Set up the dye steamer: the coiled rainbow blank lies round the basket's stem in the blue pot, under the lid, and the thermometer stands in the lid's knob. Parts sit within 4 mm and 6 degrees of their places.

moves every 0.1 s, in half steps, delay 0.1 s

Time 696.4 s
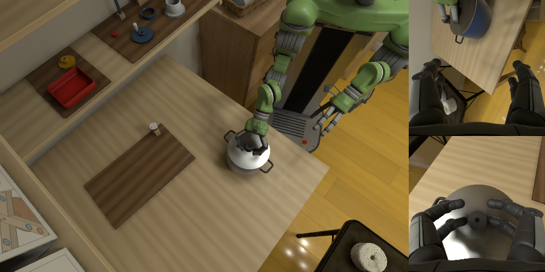C566 R539741340472568432408500539038t518472632i518526631m482527631r482473631e579750435 L609724363443570457529566569126t518574647i518426647m482426647r482574647e671748412

R499496502
R499478502t500500499m500504500
R499458502t500496501i500505503m500506503r500496503
R488446506500502500500t500494504i500507506m500505506r500493506
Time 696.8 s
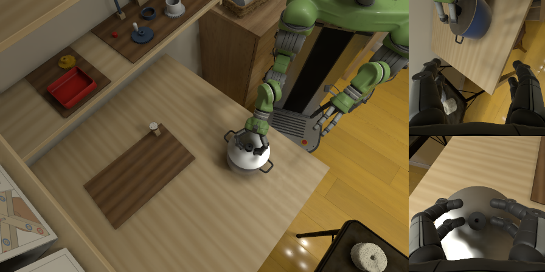C566 R538739340472568432408500539043t518470632i518529631m482532631r482470630e579749434 L609724363443570457529566569126t518574647i518426647m482426647r482574647e671748412

R472448512500506500500r500494506
R446466520499510502500
R424486526499516502500
R409498530500518500500
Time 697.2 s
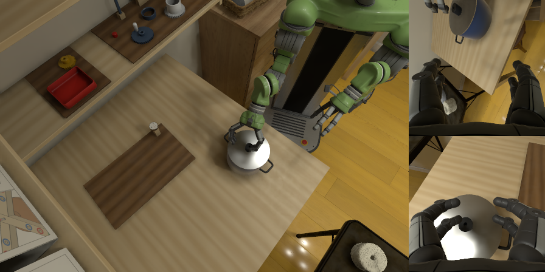C566 R530730343468568434410500544056t518464636i518536636m482537636r482463637e576743431 L609724363443570457529566569126t518574647i518426647m482426647r482574647e671748412

R403504531502518501500
R401506534499520502500t500499501
R401506534499520502500
R401504534499520502500
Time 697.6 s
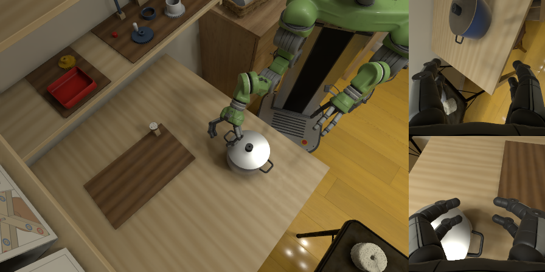C566 R511731349460568438416500554056t518464636i518536637m482537636r482463637e570742430 L609724363443570457529566569126t518574647i518426647m482426647r482574647e671748412

R399504533500520503500
R399506533500522503500
R400506531499522502500
R400506531499520502500
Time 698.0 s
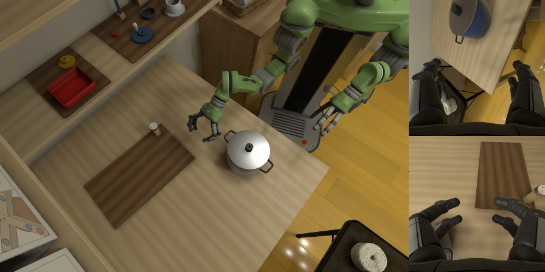C566 R486732357450568446426500568057t518463637i518536637m482537636r482463637e562740429 L609724363443570457529566569126t518574647i518426647m482426647r482574647e671748412

R400506531500520503500
R402504532500520503500
R402504532499520502500
R400504531498520503500
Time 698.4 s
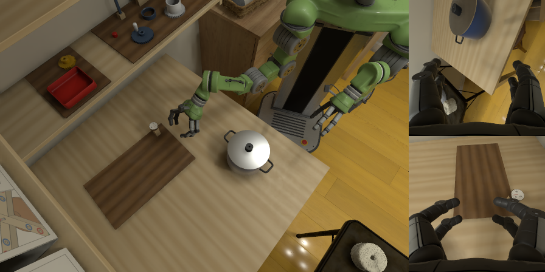C566 R466734363444568453435500576057t518463637i518536637m482537636r482463637e552737428 L608724363443570457529566569126t518574647i518426647m482426647r482574647e671748413

R400504531498520503500
R403504531500520503500
R409504530500518503500
R426504523499516502500
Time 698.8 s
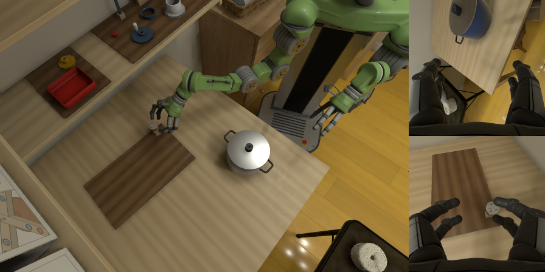C566 R442736371437568462448500586057t518463637i518536637m482537636r482463637e541733426 L608724363443570457529566569126t518574647i518426647m482426647r482574647e671748413

R444502516499512502500
R465498511500508503500
R481498506500504503500
R493498502
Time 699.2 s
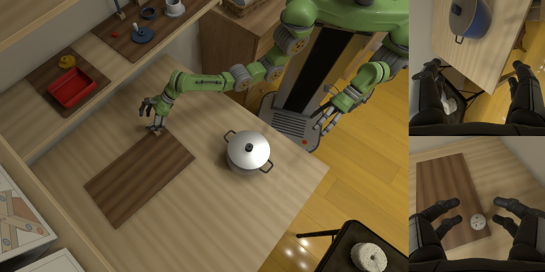C566 R430736374434567467455500589057t518463637i518536637m482537636r482463637e534729426 L608724363443570457529566569126t518574647i518426647m482426647r482574647e671748413

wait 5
R503498500
Re485538489
hold
hold
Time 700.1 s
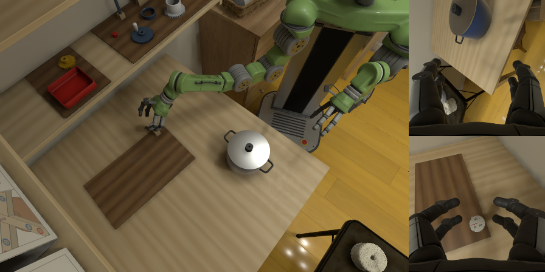C566 R429737374433567467455499589057t518463637i518536637m482537636r482463637e533728425 L608724363443570457529566569126t518574647i518426647m482426647r482574647e671748413

R504518501
R504540501498502499500
R502554501
R500550500499500502500t500502497i500497496m500496496r500503496
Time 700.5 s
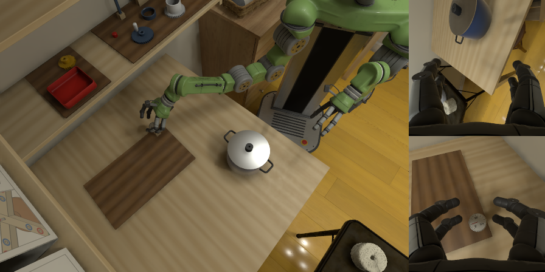C566 R430742374434567467456500590057t518463637i518536637m482537636r482463637e534731426 L608724363443570457529566569126t518574647i518426647m482426647r482574647e671748413

R503538500t500509494i500492494m500491494r500508494
R504524501t500512494i500488494m500488494r500512494
Ri500489497m500489497r500511497
R502500501i500494499m500494499r500506499
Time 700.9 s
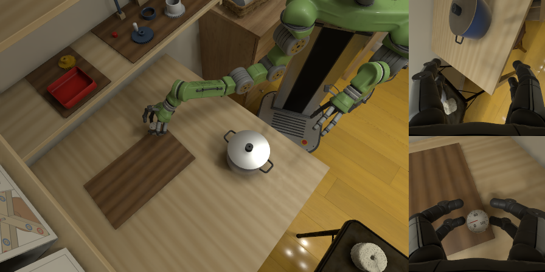C566 R430750374433567467456500590042t518471632i518529631m482530631r482470632e536736427 L608724363443570457529566569126t518574647i518426647m482426647r482574647e671748413

Rt500502500i500496500m500501500r500500499
Rt500502500m500501499r500500499
Rt500506499i500498499m500496498r500504498
Rt500508498i500495498m500492497r500508497
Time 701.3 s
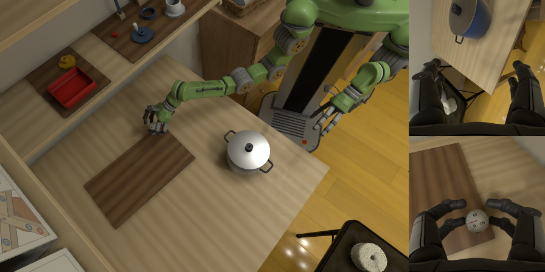C566 R430750374433567467456500590030t518477631i518522631m482528631r482472631e536736427 L608724363443570457529566569126t518574647i518426647m482426647r482574647e671748413

Rm500491497r500509497
Ri500496498m500492498
R502492501i500498499
R502474501
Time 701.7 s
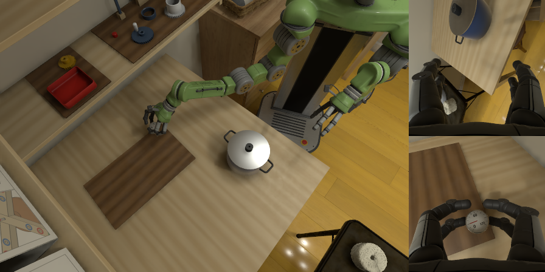C566 R430750374433567467456500590018t518484629i518518629m482527630r482474630e536736427 L608724363443570457529566569126t518574647i518426647m482426647r482574647e671748413

R502452501
R504426501
R507410500t500494502i500504502m500494500r500505500
R521408495500496500500m500493500r500506500
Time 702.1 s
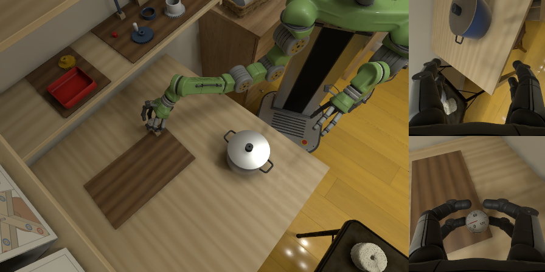C566 R430739374433566467456500590017t518484629i518518628m482527631r482474630e535731426 L608724363443570457529566569126t518574647i518426647m482426647r482574647e671748413

R540424490500492500500m500492499r500507500
R565448478500488500500i500502501m500491498r500508499
R586468471500484500500m500490498r500509498
R600484469501482498500m500490497r500510497
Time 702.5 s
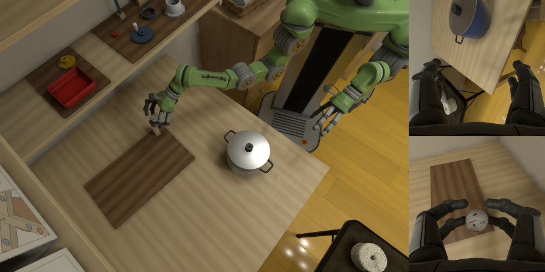C566 R440725370435566462450500587027t518478631i518521630m482526632r482473632e536725425 L608724363443570457529566569126t518574647i518426647m482426647r482574647e671748413

R604490467501482498500m500489497r500511497
R605494465500480500500m500488496r500512496
R606494466498480499500m500487495r500513496e548522503
R606494466500480497500r500513495
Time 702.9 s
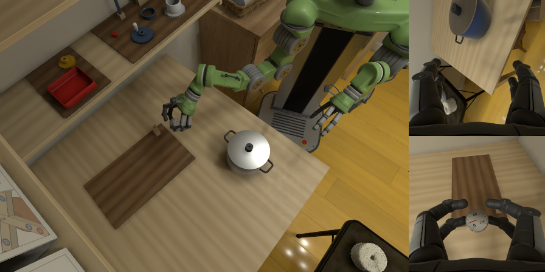C566 R459723364440566455440500580027t518478631i518522630m482526633r482474633e547729426 L609724363443570457529566569126t518574647i518426647m482426647r482574647e671748413

R605494465501480498500m500486494r500514495
R605492465501480498500m500485493r500515494
R606494466501480498500
R606494466500480497500m500484493r500516493
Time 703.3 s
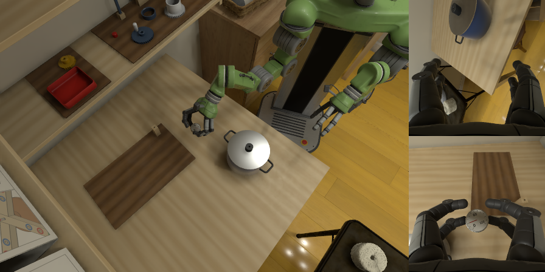C566 R485721355448566446428500569027t518478631i518522630m482526632r482474632e558732426 L608724363443570457530566569126t518574647i518426647m482426647r482574647e671748412

R605494465500478497500m500483492r500517493
R606494464500478500500r500518492
R605494465500480500500m500482491
R604496467501480498500r500519491
